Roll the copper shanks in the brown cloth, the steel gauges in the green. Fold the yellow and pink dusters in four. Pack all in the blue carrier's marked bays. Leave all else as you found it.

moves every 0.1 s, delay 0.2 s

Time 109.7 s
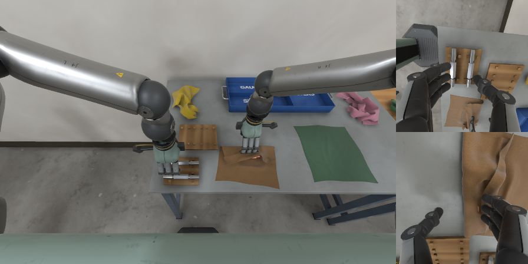C555 R553656350500600500504500400075t500453645i523546646m500546647r477546647e601541313 L478635317500600508500492600043t500531645i523470647m500470647r477470647e413535316 E500554

hold
hold
R499499498
R499499497
R500499495
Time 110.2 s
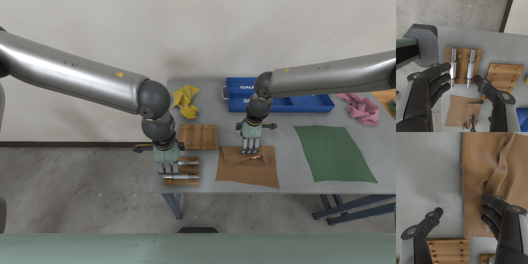C555 R553656350501600500504500400075t500453645i523545646m500546647r477546647e601541313 L478635317500600508500492600043t500531645i523470647m500470647r477470647e413535317 E500554

R500499493
R499499492
R499499492i500501500
R500500493i500502500
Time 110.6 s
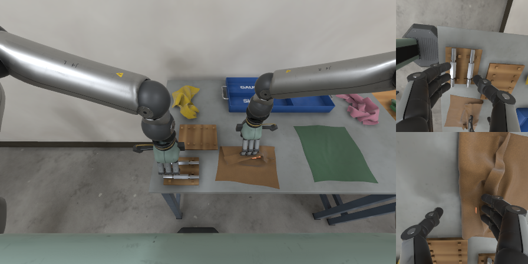C555 R553656348500600500504500400075t500453645i523545646m500546647r477546647e602541312 L478635317500600508500492600043t500531645i523470647m500470647r477470647e413535316 E500554

R500500493
R500501493i500503501e500500500
R500502493
R500502493i500503501
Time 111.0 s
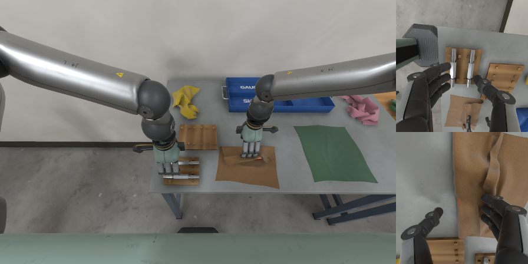C555 R553656345501600500504500400075t500453645i523545646m500546647r477546647e603541312 L478636317500600508500492600043t500531645i523470647m500470647r477470647e413535317 E500554

R500504493e503508499
R500505493i500504501e506510498
R500505494e506510498
R500506495e503509499
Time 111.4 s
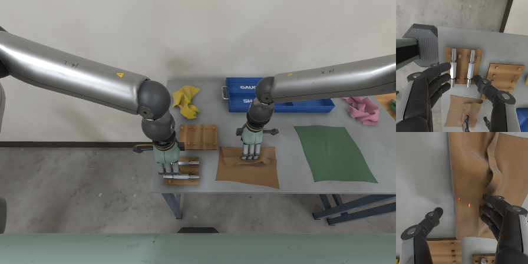C555 R553657343501600499504499400075t500453645i523549646m500546647r477546647e603541312 L478636317500600508500492600043t500531645i523470647m500470647r477470647e413535317 E500554

R500506495i500498500
R500505495i500495500
R500504496i500494500r500501500
Rt500499500i500494500
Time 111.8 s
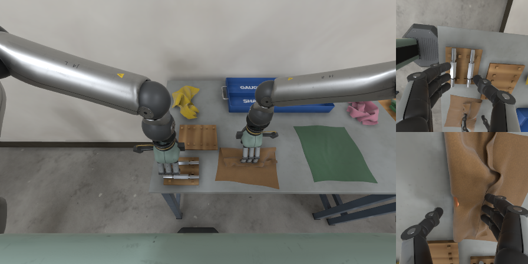C555 R553659341501600499504499400075t500453645i523551647m500546647r477546647e605545311 L478636317500600508500492600043t500531645i523470647m500470647r477470647e413535317 E500554

Ri500494500
hold
Ri500494500
hold
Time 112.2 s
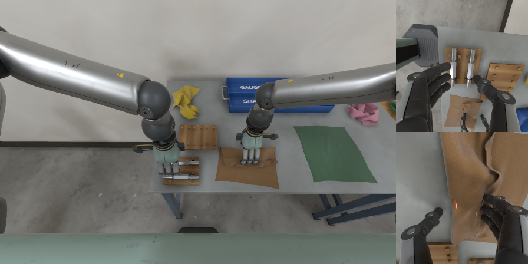C555 R553660340501600500504500400076t500453645i523548646m500546647r477546647e605545311 L478636317500600508500492600043t500531645i523470647m500470647r477470647e413535317 E500554

hold
Ri500495501
Rm500499500r500499500
R500500498500500500500i500498500
R500501497499500501500t500506500i500496500m500497500r500496500
R500502496498500501500t500513499i500493500m500493500r500493500
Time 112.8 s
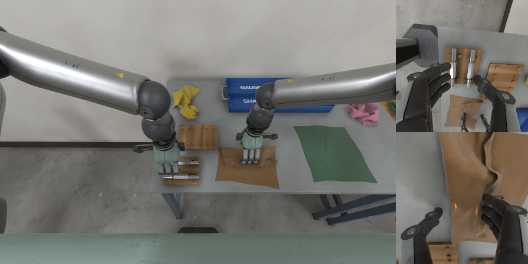C555 R553660340501600500504500400076t500453645i523547647m500546647r477546647e605545311 L478636317500600508500492600043t500531645i523470647m500470647r477470647e413535317 E500554

R500501495498500501500t500518498i500490500m500491500r500491500
R500500495499500500500t500499500i500498500m500499500r500499500
R500500495t500497500i500497500m500499500r500498500
R500500496t500500501i500499500
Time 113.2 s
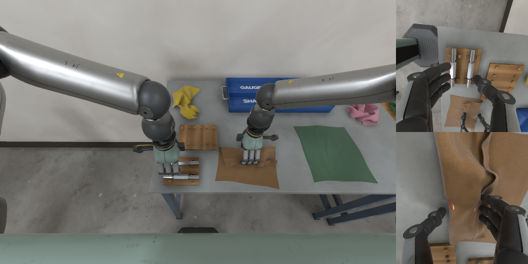C555 R553661339500600497504497400060t500462645i523542647m500540647r477540647e606546310 L478636317500600508500492600043t500531645i523470647m500470647r477470647e413535317 E500554

R500500497t500508500i500497500m500496500r500496500
R500499497t500515497i500494499m500493499r500493499
Rt500519496i500492499m500491499r500492499
Rt500514497
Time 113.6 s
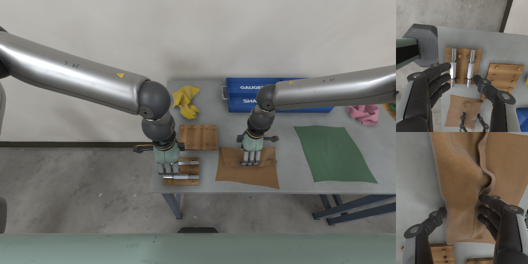C555 R553661337500600497504497400059t500462645i523540647m500539647r477538647e606546310 L478636317500600508500492600043t500531645i523470647m500470647r477470647e413535317 E500554

Rt500511498i500494500m500495500r500496500
R500500499
Rt500511498r500495500
Rt500518496i500491499m500491499r500492499
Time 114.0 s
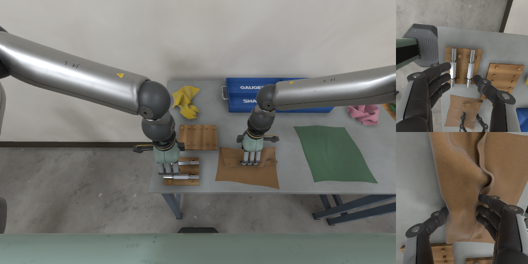C555 R553661337500600497504497400053t500465645i523539646m500536646r477535646e606546310 L478636317500600508500492600043t500531645i523470647m500470647r477470647e413535317 E500554

Rt500523494i500488498m500488498r500489498
R500500498
Rm500488498r500489498
Rt500522494i500489499r500489499
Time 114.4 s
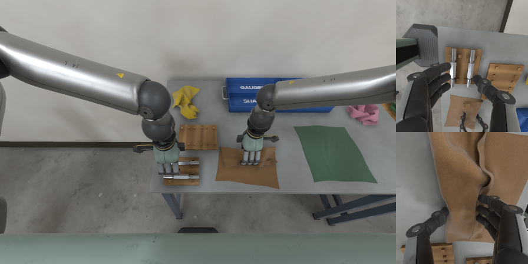C555 R553660337500600496504496400052t500466645i523538646m500536646r477535646e606546310 L478636317500600508500492600043t500531645i523470647m500470647r477470647e413535317 E500554

Rt500516496i500491500r500492500
Rt500510498m500493500
Rt500505499r500495500
Rt500501501i500497501m500496501r500497500
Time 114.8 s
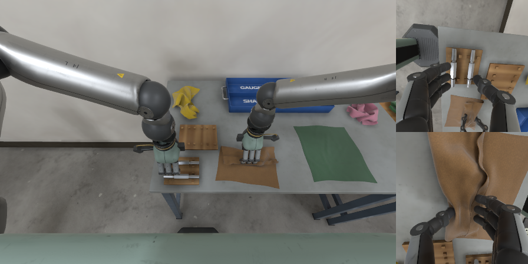C555 R553659338500600497504497400035t500477642i523532645m500531645r477530646e607545311 L479636317500600509500491600043t500531645i523470647m500470647r477470647e413535317 E500554

Rt500500501i500499501m500497501r500498500
hold
Ri500498501
hold
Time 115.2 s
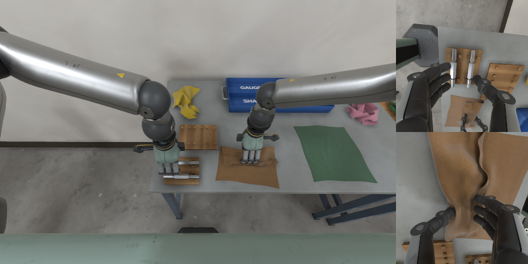C555 R553659338500600496504496400037t500476643i523532645m500531646r477530646e606545311 L479636317500600508500492600043t500531645i523470647m500470647r477470647e413535317 E500554

Rr500497500
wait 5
R503505499t500500501
R503503498t500496501m500497500r500499500
R503502498t500491501i500500501m500501500r500502500
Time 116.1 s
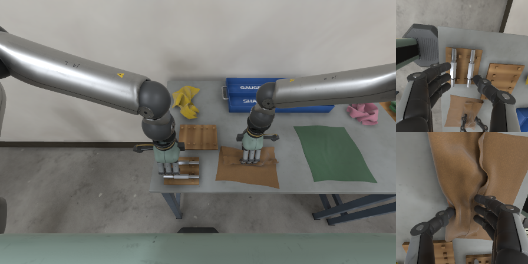C555 R553659338500600497503497400037t500476643i523532646m500531646r477530646e606545311 L479636317500600508500492600043t500531645i523470647m500470647r477470647e413535317 E500554

R502501499t500492501i500499500m500499500r500501500
Rt500489501i500502500m500503500r500504500
R501501499501501500500t500494501i500501500m500501500r500501500
Rt500494500i500504501m500505500r500504500
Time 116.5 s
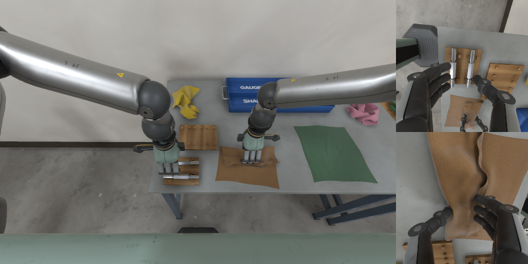C555 R553658337500600496503496400043t500470644i523531646m500531646r477530646e607545310 L478636317500600508500492600043t500531645i523470647m500470647r477470647e413535317 E500554

R500502499501501500500t500498500m500503500r500502500
R500502499t500496500i500506501m500505500r500505500
R500501499t500498500i500503500m500502500r500503500
R500501499501500501500t500495500i500505500m500504500r500506501
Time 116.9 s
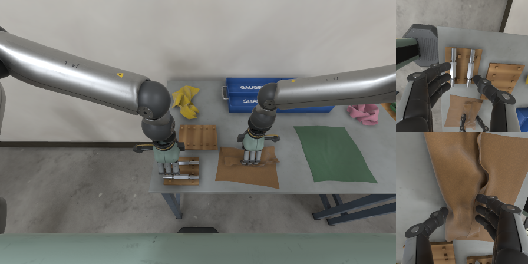C555 R554659337500600497502497400053t500464645i523536647m500535646r477534646e607545310 L478636317500600508500492600043t500531645i523470647m500470647r477470647e413535317 E500554

R500502499t500498500i500501499m500501500r500503500
R500504498t500495500i500502499m500505500r500505500
R500506499t500498500i500499500m500502500r500501500
R499506499t500495500i500503500m500505500r500504500
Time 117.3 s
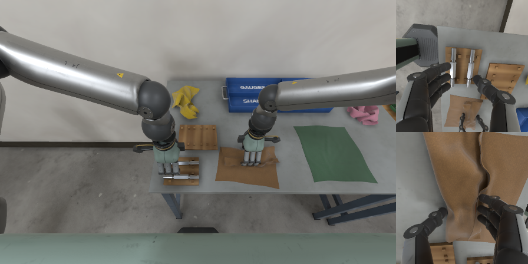C555 R554660337499600498502498400059t500461645i523540647m500538646r477539647e607546309 L478636317500600508500492600043t500531645i523470647m500470647r477470647e413535317 E500554

R499505499t500495500i500504500m500504500r500504500
Rm500505500r500504500
Ri500504500
Rt500497500m500504500r500503500
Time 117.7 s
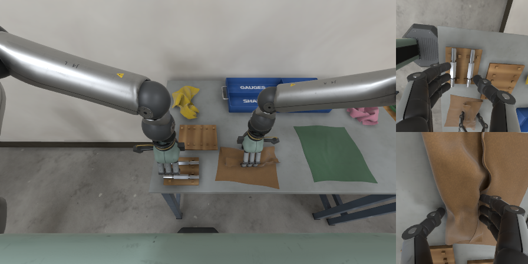C555 R554662337499600498502498400067t500457645i523542646m500542646r477542646e607547310 L478636317500600508500492600043t500531645i523470647m500470647r477470647e413535317 E500554

Ri500503501m500503501
hold
R500502498t500497501
R500501498r500501501
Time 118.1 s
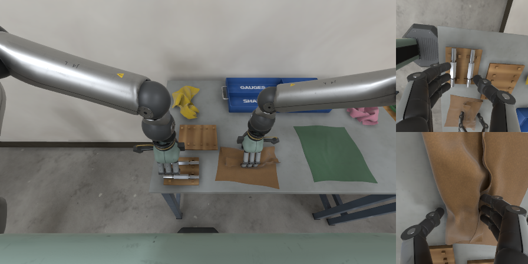C555 R554662337499600498502498400072t500455645i523544646m500545646r477544646e607547310 L478636317500600508500492600043t500531645i523470647m500470647r477470647e413535317 E500554

Rr500500501
R500501498r500499500
hold
Rt500501500m500500501r500499500
Rm500499500
R500500498
Ri500501500
Ri500499500
hold
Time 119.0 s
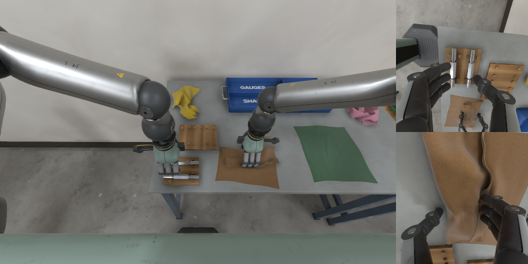C555 R554662337499600498502498400073t500453645i523545647m500544647r477544647e607547310 L478636317500600508500492600043t500531645i523470647m500470647r477470647e413535317 E500554

hold
Ri500499500m500499500r500499500
Ri500500499m500500499r500500499
Rt500506500i500497500m500497500r500497500
Rt500514499i500493500m500493500r500493500
Rt500523496i500488499m500488499r500489499
Ri500488499m500488499r500489499
Rt500493500i500503500m500503500r500503500
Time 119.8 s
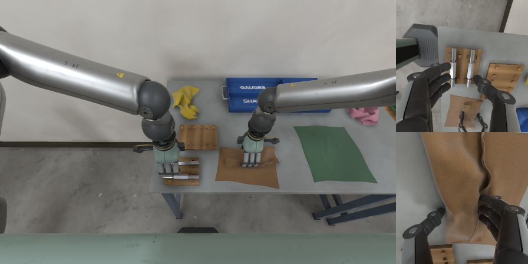C555 R554662337499600498502498400062t500460645i523541647m500540646r477540647e607547310 L478636317500600508500492600043t500531645i523470647m500470647r477470647e413535317 E500554

Rt500490501i500505501m500505501
R500501499t500489501m500505501
Rt500495500i500504500m500504500
Rt500502500i500499500m500499500r500498500
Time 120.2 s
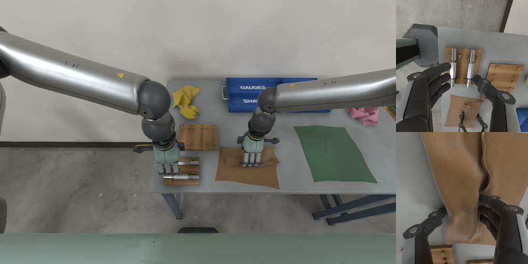C555 R554662337499600498502498400064t500459645i523540647m500540646r477541647e607547310 L478636317500600508500492600043t500531645i523470647m500470647r477470647e413535317 E500554

Rt500504500r500498500
R500500499t500511499i500494500m500494500r500495500
Rt500518497i500490499m500490499r500491499
Rt500517497i500490499m500490499r500491499
Rt500498500i500499500m500499500r500498500
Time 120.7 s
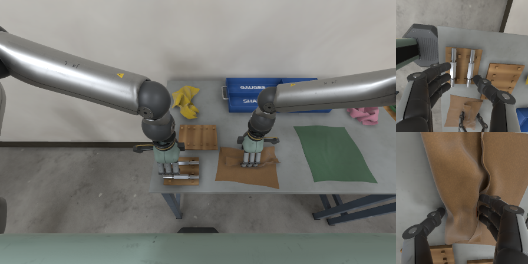C555 R554662337499600498502498400063t500459645i523540647m500540646r477540647e607547310 L478636317500600508500492600043t500531645i523470647m500470647r477470647e413535317 E500554

Rt500502500i500499500m500499500
Rt500509499i500495500m500495500r500495500
Rt500517497i500491499m500491499r500491499
Rt500521496i500489499m500489499r500489499
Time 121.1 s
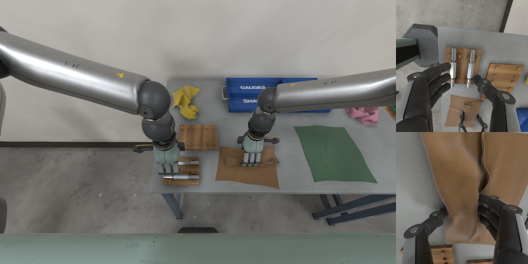C555 R554662337499600498502498400057t500463644i523537646m500538646r477538646e607547310 L478636317500600508500492600043t500531645i523470647m500470647r477470647e413535317 E500554

R500501499t500522495i500488498m500488498r500488498
R500501499
Rt500522494i500488498m500487498
R500500499r500488499
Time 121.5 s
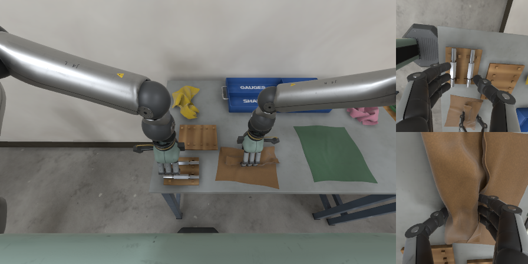C555 R554662337499600498502498400054t500465644i523537646m500537646r477538646e607547310 L478636317500600508500492600043t500531645i523470647m500470647r477470647e413535317 E500554

hold
R500501499
hold
hold
hold
